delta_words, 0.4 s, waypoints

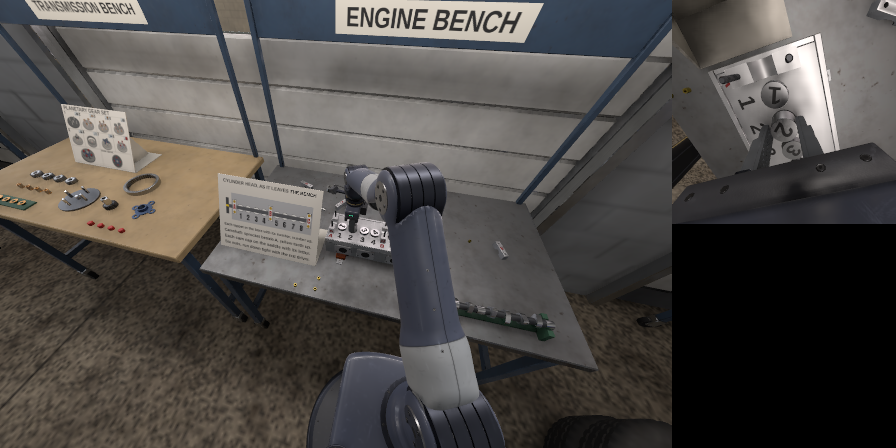R 66 647 568, 0 100 0, 25 0 97, 34. Base. Head 14 48. Camera 777, 0 75 66, 100 0 0

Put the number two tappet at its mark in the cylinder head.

R down 8 away 1 tipaway 0 close 34 B500500500
